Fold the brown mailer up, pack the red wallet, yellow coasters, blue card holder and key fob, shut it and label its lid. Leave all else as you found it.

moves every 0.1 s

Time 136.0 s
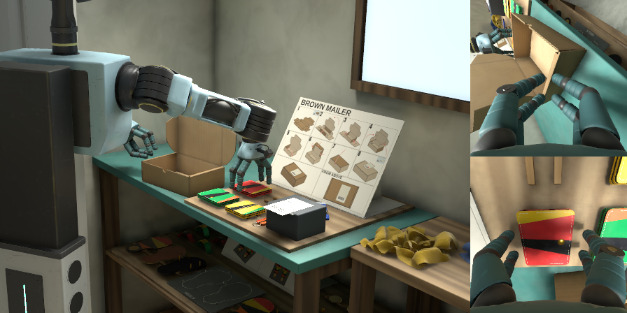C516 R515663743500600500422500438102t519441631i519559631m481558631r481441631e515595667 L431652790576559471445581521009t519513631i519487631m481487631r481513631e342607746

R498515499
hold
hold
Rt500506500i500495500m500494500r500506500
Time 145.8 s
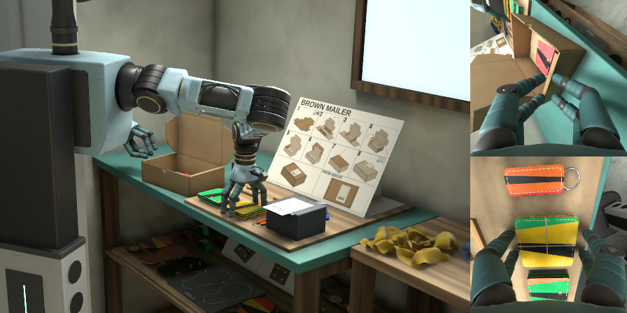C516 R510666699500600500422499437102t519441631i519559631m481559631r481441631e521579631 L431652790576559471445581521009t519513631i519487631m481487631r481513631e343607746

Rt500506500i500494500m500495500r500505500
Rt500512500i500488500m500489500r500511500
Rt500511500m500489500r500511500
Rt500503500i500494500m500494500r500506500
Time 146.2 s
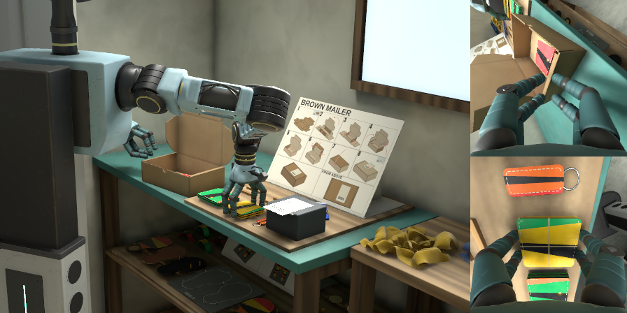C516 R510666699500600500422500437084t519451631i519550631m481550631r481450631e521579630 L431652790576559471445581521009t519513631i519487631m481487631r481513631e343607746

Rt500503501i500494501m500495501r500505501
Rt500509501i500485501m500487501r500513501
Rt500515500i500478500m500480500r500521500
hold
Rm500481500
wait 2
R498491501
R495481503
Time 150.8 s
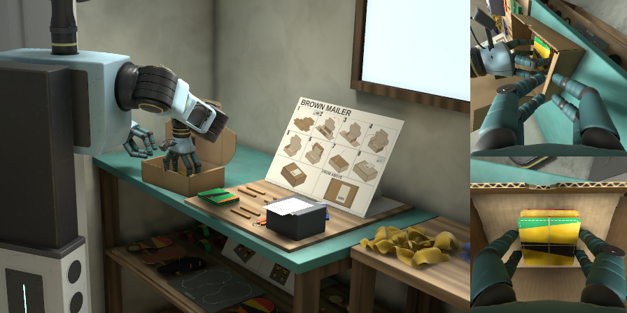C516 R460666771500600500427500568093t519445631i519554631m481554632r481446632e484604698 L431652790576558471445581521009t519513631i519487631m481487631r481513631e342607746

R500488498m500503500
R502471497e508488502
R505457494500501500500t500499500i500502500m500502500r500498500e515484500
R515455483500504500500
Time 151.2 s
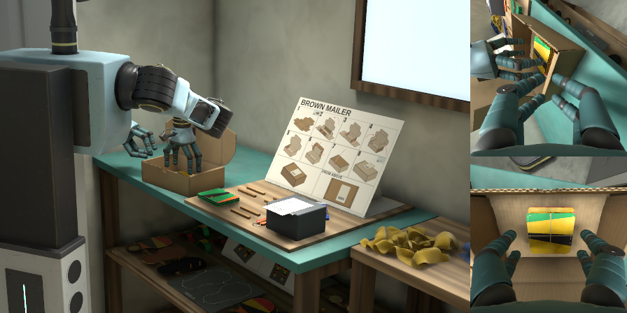C516 R461656770501600501428500569096t519444631i519556631m481556632r481444632e487601698 L431652790576558471445581521009t519513631i519487631m481487631r481513631e342606746

R526463470499508500500t500498500i500502500m500502500
R537475459499510500500
R542486452499512501500i500501500r500498500
R545493449499513501500t500499500i500501500
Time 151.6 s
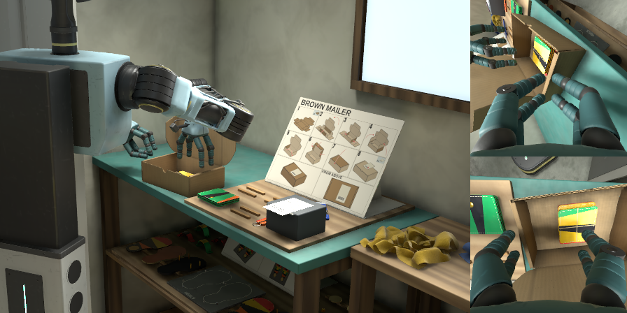C516 R472648759500600501435499576099t519442631i519558631m481558632r481443632e501600687 L431652790576558471445581521009t519513631i519487631m481487631r481513631e342607746

R546495449499513500500t500499500i500502500m500501500
R547496450499513500500
R548496452499513500500t500499500m500502500r500499500
R551497456498513500500i500501500
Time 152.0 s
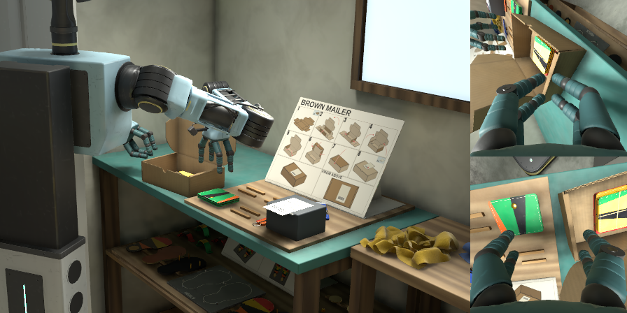C516 R490646740500600502450499586103t519441631i519560631m481559631r481441632e513599668 L431652790576558471445581521009t519513631i519487631m481487631r481513631e342607746

R554497460498513500500t500498500i500501500m500502500r500498500
R557498463499513500500i500501500
R558498466499513500500t500498500i500501500m500501500r500498500
R558498467499513500500i500501500e510478464
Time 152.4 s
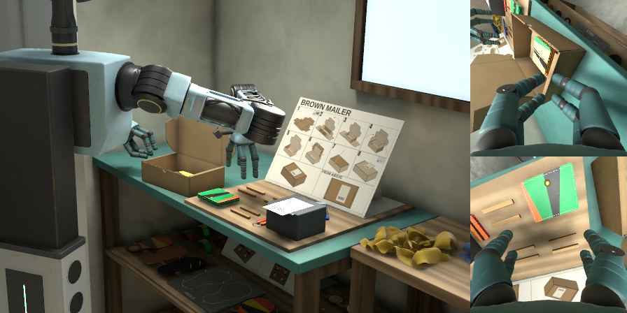C516 R511646727500600501464499593106t519438631i519561631m481561631r481439631e519593652 L431652790576559471445581521009t519513631i519487631m481487631r481513631e342607746

R558498467499513500500t500499500i500502500m500501500r500499500e508476468
R558498468500513499500
R558498468500513499500t500499500m500502500r500499500
R558498468500513499500i500501500
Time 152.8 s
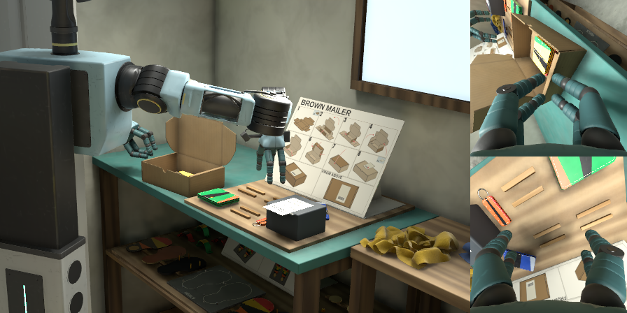C516 R532645716500600500479500598110t519437631i519563631m481563631r481437631e522585641 L431652790576559471445581521009t519513631i519487631m481487631r481513631e342607746

R558498468500513499500t500498500i500501500m500502500r500498500
R558499468500513499500i500501500
R557502468500513499500i500501500
R550514472499511499500
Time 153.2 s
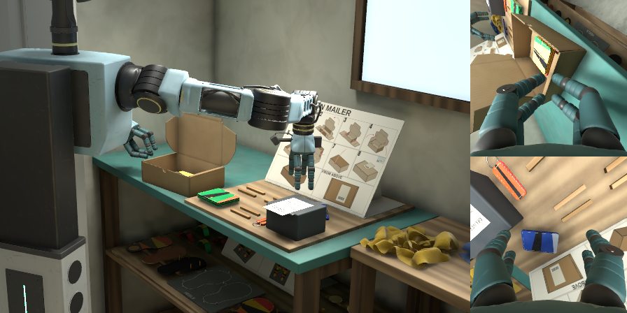C516 R553646705500600501495499600112t519436631i519564631m481564631r481436631e522580635 L431652790576559471445581521009t519513631i519487631m481487631r481513631e342607746

R540527477499509499500
R524537485
R511538492500503499500
R502527497
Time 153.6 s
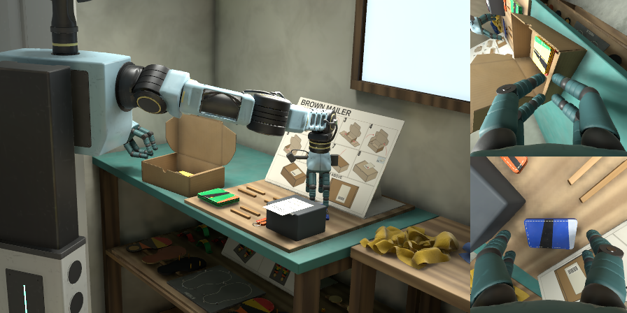C516 R562658700500600500502500600112t519436631i519564631m481564631r481436631e521584637 L431652790576559471445581521009t519513631i519487631m481487631r481513631e342607746

R499513499
hold
hold
hold
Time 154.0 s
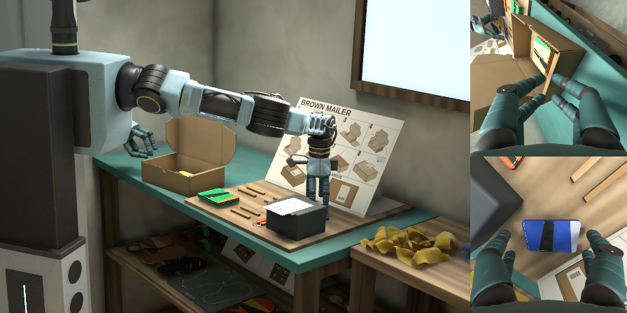C516 R562660700500600500502500600112t519436631i519564631m481564631r481436631e521585637 L431652790576559471445581521009t519513631i519487631m481487631r481513631e342607746

R498500501504500502500
R498502502506499504500
R498509502506499504500
R498516501505499503500
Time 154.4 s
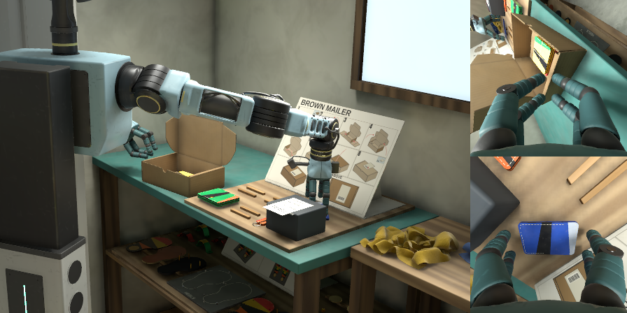C516 R561662701496600506501494600112t519436631i519564631m481564631r481436631e521585637 L431652789576559471445581521009t519513631i519487631m481487631r481513631e342607746

R498518500
R499514499
R498508499
R498503499
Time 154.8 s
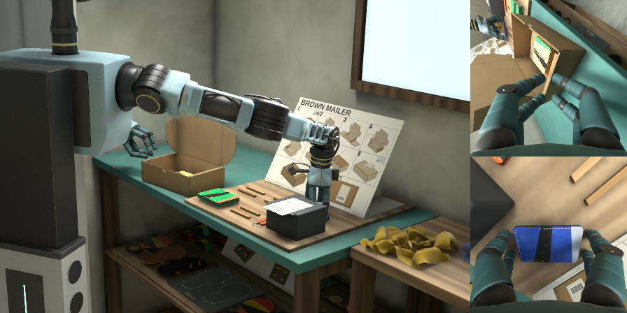C516 R561667701496600507501493600112t519436631i519564631m481564631r481435631e521587638 L431652790576559471445581521009t519513631i519487631m481487631r481513631e342607746

hold
Rt500506500i500494500m500494500r500506500
R499502499t500512500i500488500m500488500r500512500
Rr500513500
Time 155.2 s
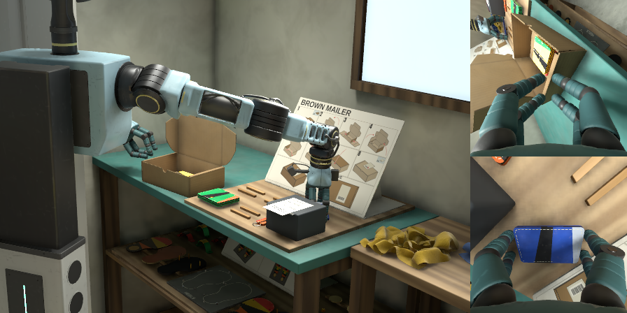C516 R561667701496600506501494600098t519443631i519557631m481557632r481437630e521588638 L431652789576559471445581521009t519513631i519487631m481487631r481513631e343607746

Rt500503501i500495501m500495501r500509503
Rt500506502i500491502m500492502r500513504
Rt500509502i500487503m500488503r500516504 L499500500
hold
Rt499512501m500489501r500517503
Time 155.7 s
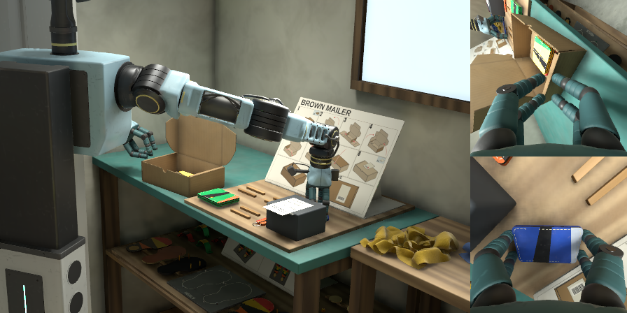C516 R561667701496600506501494600096t519442631i519554632m481554633r481440631e521588638 L431652790576559471445581521009t519513631i519487631m481487631r481513631e343607746

Rt499511502i500489501m500491501
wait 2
R499499501
R499496501
R498491501
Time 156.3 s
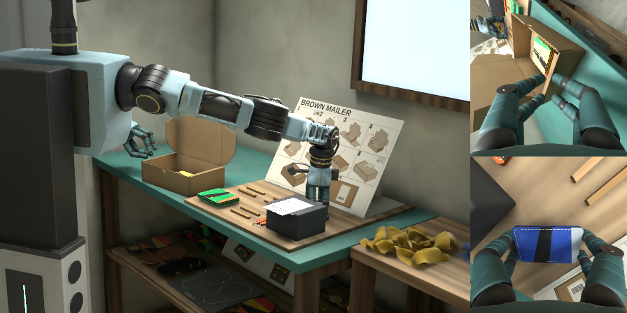C516 R561667701496600506501494600095t519443631i519554632m481555632r481443631e521588638 L431652790576559471445581521009t519513631i519487631m481487631r481513631e343607746

R496485502t500511501m500488501r500512502
R489473507
R481461514i500486502r500510502
R470457522500498500500
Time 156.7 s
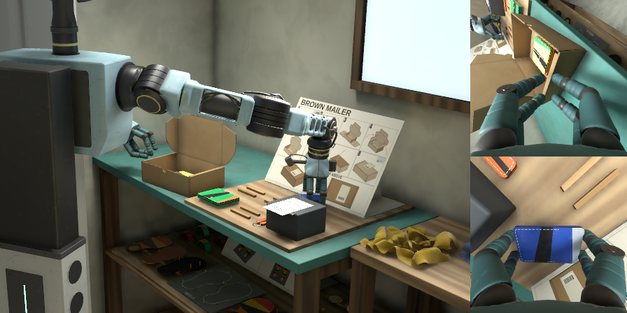C516 R558659704496600508501492600095t519444631i519555631m481555632r481444632e521584636 L431652790576559471445581521009t519513631i519487631m481487631r481513631e342607746

R462459526500496499500
R452471528499492499500
R444483528499489499500
R439492528499487499500
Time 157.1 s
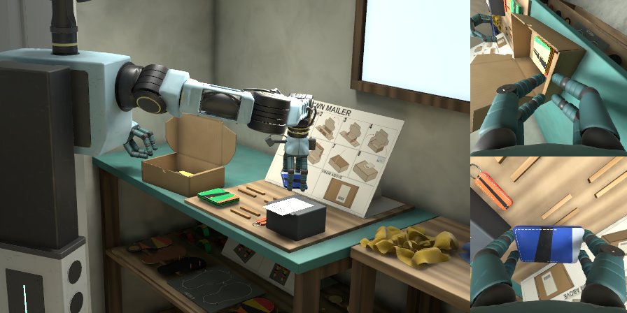C516 R543648713497600506493493600095t519444631i519555631m481555632r481443632e522583637 L431652790576559471445581521009t519513631i519487631m481487631r481513631e343607746

R438496528499486498500
R437498528499486498500e498516524
R437498528499486498500e497516528
R437499528499486498500
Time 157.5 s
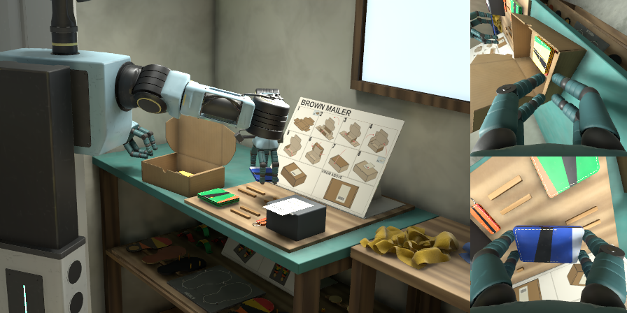C516 R521647723499600504476495597095t519444631i519555631m481555632r481443632e521588644 L431652790576559471445581521009t519513631i519487631m481487631r481513631e343606746

R437499528499486498500
R438499528499486498500
R439498529500485498500
R441499533500485499500
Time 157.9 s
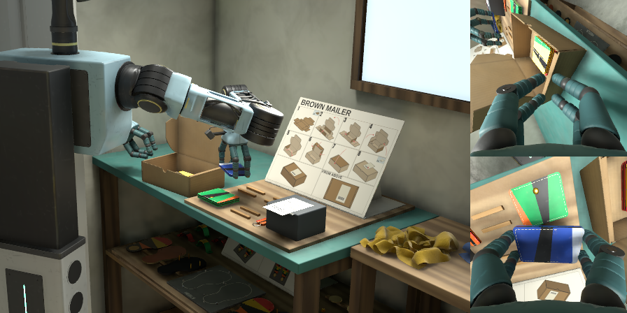C516 R500647734501600503459498591095t519444631i519555631m481555632r481443632e518595657 L431652790576559471445581521009t519513631i519487631m481487631r481513631e343606746

R444500537499486499500
R447500542499486498500
R449501545500486498500t500510502m500487502r500509501
R451501546500486498500
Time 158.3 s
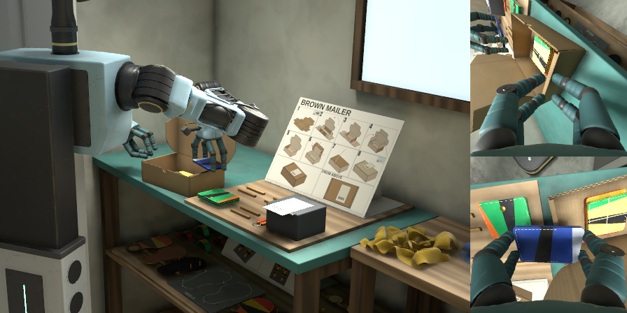C516 R481647748502600502444500583095t519444631i519555631m481555632r481443632e508600676 L431652790576559471445581521009t519513631i519487631m481487631r481513631e342606746

R452502546500486498500
R453505546500487497500
R457511544501487498500
R469526535501490498500
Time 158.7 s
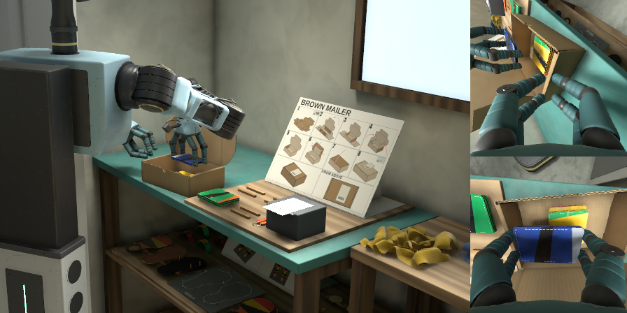C516 R464649765505600501431503573095t519444631i519555632m481555632r481443631e493600694 L431652790576559471445581521009t519513631i519487631m481487631r481513631e342606746

R483538523501494499500
R494538511
R500530503t500508502i500489502m500490502r500507502
R501518499t500503501i500497501m500497501r500502501
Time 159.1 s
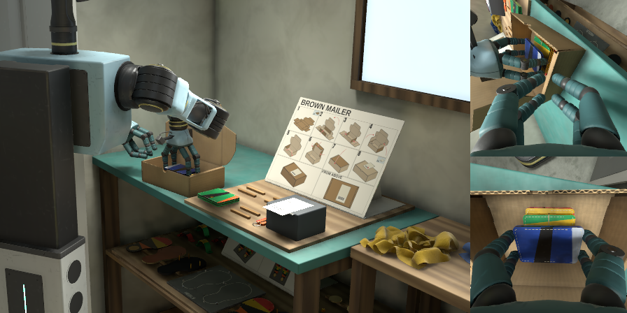C516 R459661771506600501427504569096t519444631i519555632m481555632r481443631e484602699 L431652790576558471445581521009t519513631i519487631m481487631r481513631e342606746

Rt500499500i500501500m500501500r500499500
R501502499t500497500i500503500m500503500r500497500
Rt500495500i500505500m500505500r500495500
Ri500504500
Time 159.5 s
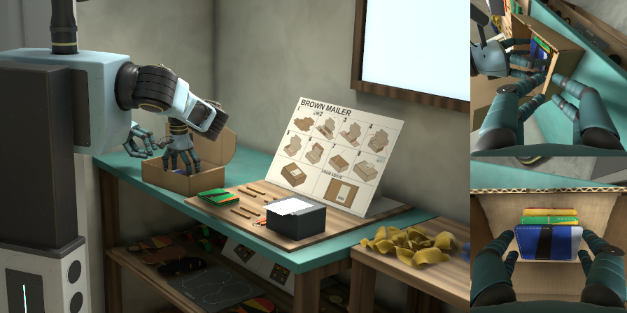C516 R460664771506600502427503569103t519440631i519559632m481558632r481440631e484603699 L431652790576558471445581521009t519513631i519487631m481487631r481513631e342606746

Ri500503500r500498500
hold
R500498498t500499500i500502500m500502500r500499500e501496503
R500488498i500502500
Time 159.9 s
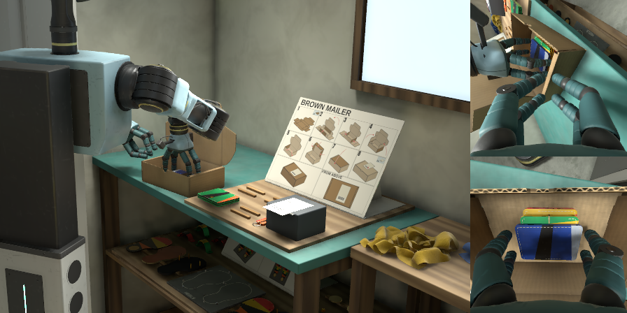C516 R460663771506600502427503569109t519437631i519562631m481562632r481437631e484603699 L431652790576558471445581521009t519513631i519487631m481487631r481513631e342607746

R501476497500499500500i500501500m500501499
R504464490500496500500
R509460480500491500500t500501500
R516467465499485500500t500504501i500494502m500495502r500506502
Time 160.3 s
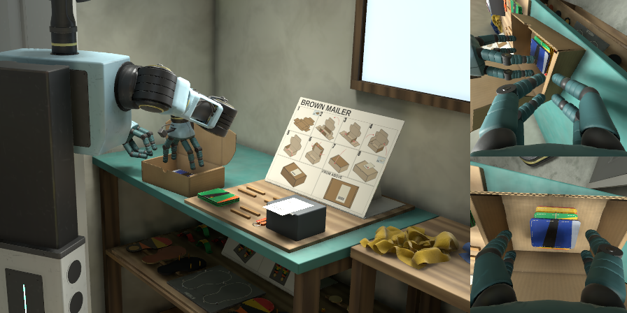C516 R462651767506600503423503564109t519437631i519563631m481562631r481437631e490600697 L430652790576558471445581521009t519513631i519487631m481487631r481513631e342607746

R521480454499480500500t500502500i500497500m500498500r500503500
R524490448498478501500t500503501i500495501m500494501r500505501
R525494446498477501500t500501499i500499499m500499499r500501499
R525496445497477501500t500502501i500498501m500497501r500503501
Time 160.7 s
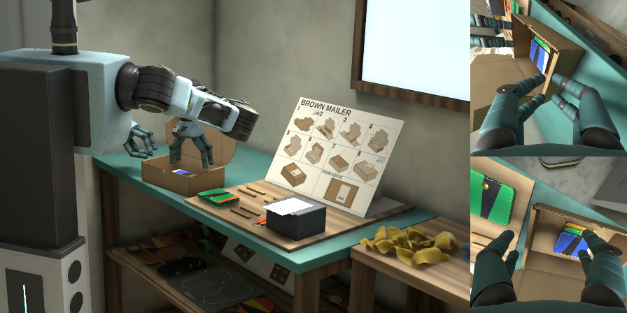C516 R470647750504600504409503541102t519441631i519558632m481558632r481441632e504599684 L431652790576558471445581521009t519513631i519487631m481487631r481513631e342607746

R525497445498476500500t500501499i500500499m500500499r500501499
R525497446498476500500t500503501i500497501m500496501r500504501
R526497447498476501500t500502499i500499499m500500499r500501499
R529497449497476501500t500502500i500497500m500497500r500503500
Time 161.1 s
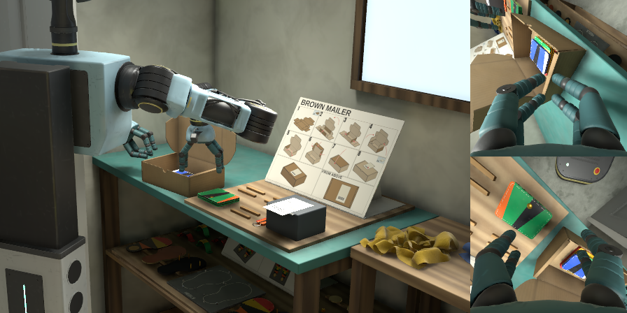C516 R479646731503600504401503513097t519443632i519557632m481556632r481444632e515596666 L431652790576558471445581521009t519513631i519487631m481487631r481513631e342607746

R533498451497477501500t500501499i500499499m500500499r500501499
R536499454498477500500t500502500i500497500m500496500r500503500
R539499457498477500500i500499499m500499499r500501499
R541499458498476500500t500503501i500497501m500496501r500504501
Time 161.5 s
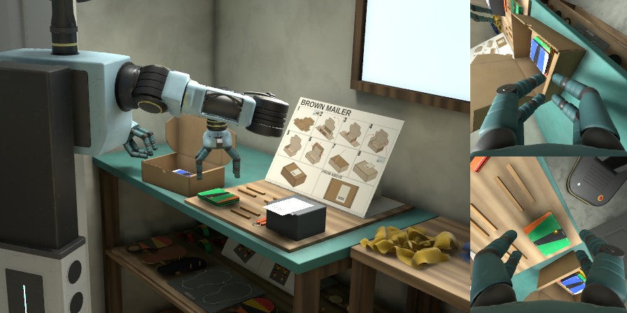C516 R492646715502600503401502485093t519445631i519554632m481553631r481446631e521587646 L431652790576558471445581521009t519513631i519487631m481487631r481513631e343607746

R542499459498476501500t500502500i500499500m500499500r500501500
R542499459498477501500t500503501i500496501m500495501r500504501
R541499459499477501500t500501499i500499499m500500499r500500499
R541499459499477500500t500501500i500498500m500497500r500503500
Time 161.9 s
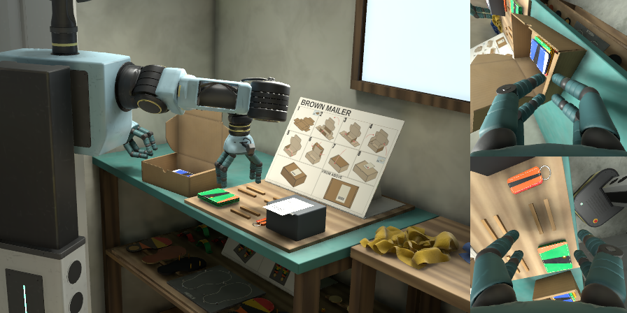C516 R507646701500600502410501457087t519448632i519552632m481551632r481449632e521574629 L431652790576559471445581521009t519513631i519487631m481487631r481513631e343607746

R541503460499477500500t500501499i500499499m500501499r500500499
R537514463499479500500t500502500i500497500m500495500r500504500
R531527469499482500500t500499500i500501500m500501500r500499500
R520537480t499500500i500501500r500499500
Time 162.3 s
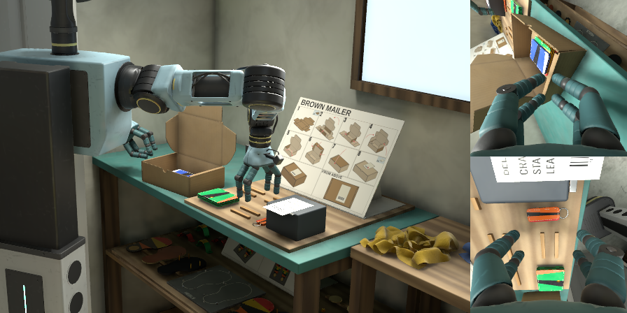C516 R520652689499600500423499436086t519449631i519551632m481549631r481450631e518565619 L431652790576559471445581521009t519513631i519487631m481487631r481513631e343607746

R510538490499494499500
R502527496t500501500
hold
R498503499
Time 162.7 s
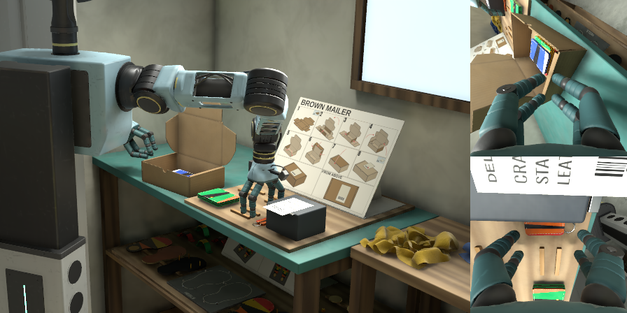C516 R522661688499600500425499434086t518449631i519551632m481551631r481450631e519568621 L431652790576559471445581521009t519513631i519487631m481487631r481513631e343607746

hold
hold
R500505500i500501500
R500512501501501500500t500504500i500495500m500495500r500505500
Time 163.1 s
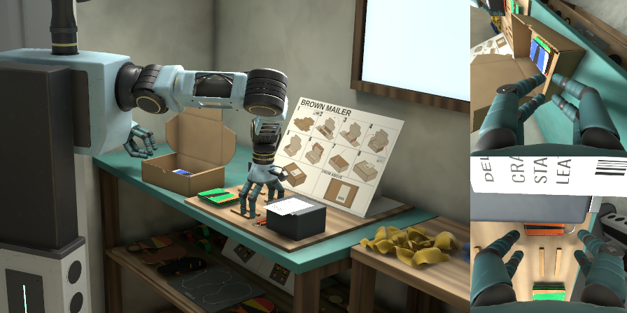C516 R522662688500600500425500434086t519449631i519551632m481551631r481450631e519568621 L431652790576559471445581521009t519513631i519487631m481487631r481513631e343607746

R501518501t500503500i500497500m500497500r500502500
R501520502t500503500i500495500m500495500r500505500
R501515501t500500499i500501500m500501500r500500499
Rt500499500i500500499m500501500
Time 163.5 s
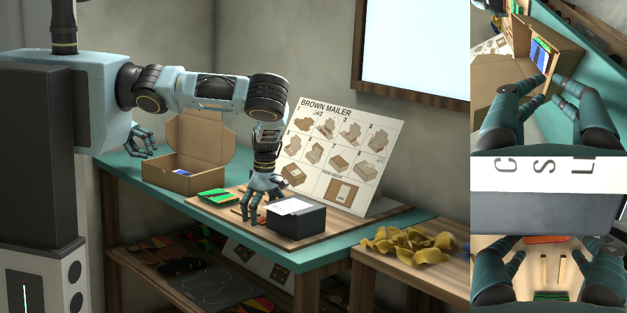C516 R523668688499600500424500434080t519453631i519549631m481547631r481453631e520571624 L431652790576559471445581521009t519513631i519487631m481487631r481513631e343607746

Rt500505500i500494500m500495500r500505500
Rt500506500i500488500m500490500
Ri500494500r500506500
Rt500501500i500499500m500495500r500506500
Rm500495500
Rm500495500r500506501
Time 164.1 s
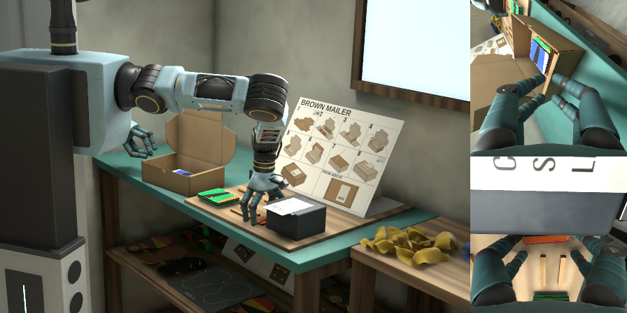C516 R523668688499600500425500434078t519454631i519548630m481545631r481456631e520571624 L431652790576558471445581521009t519513631i519487631m481487631r481513631e343607746

Ri500498501r500506501
R499504499
Rm500494500
hold
Rm500499500
Rt500502500m500498500r500502500
Rt500507500i500490501m500492500r500508500
Rt500511500i500483500m500485499r500515499
Rt500513500i500479500m500481499r500520499
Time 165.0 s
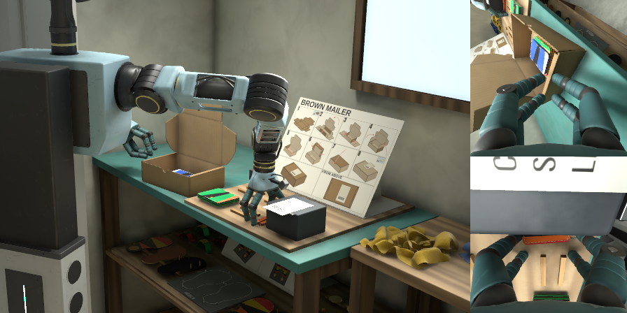C516 R523668688500600501425500434077t519455631i519548631m481538630r481459631e520571624 L431652790576559471445581521009t519513631i519487631m481487631r481513631e343607746

Rt500513500i500478500m500486499r500517499
Rt500516499i500477499m500490499
Rt500515499m500495499r500503500
Rm500498500r500499500
